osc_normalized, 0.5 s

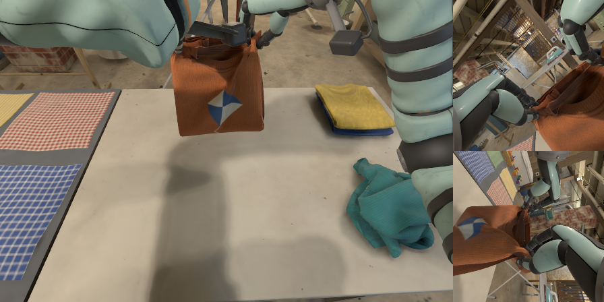R 577 -69 287, 50 -1 -87, 35 92 19, 1, tips 16 34 104, 18 49 105, 4 46 105. L 576 60 287, 50 -1 -86, -85 -17 -49, 0, tips 10 -29 105, 19 -40 105, 1 -42 106. Base. Head -3 35. Camera 220 2 441, 63 -5 -78, -5 -100 2

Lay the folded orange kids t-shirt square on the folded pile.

[-0.002, -0.010, -0.001, 0.009, 0.000, 0.000, 1.00, 0.000, 0.000, 0.000, 0.000, 0.000, 0.000, 0.000, 0.000, 0.000, 0.001, -0.014, 0.000, 0.000, 0.000, 0.000, 1.00, 0.000, 0.000, 0.000, 0.000, 0.000, 0.000, 0.000, 0.000, 0.000, 0.008, -0.643, 0.001, 0.000, 0.000]
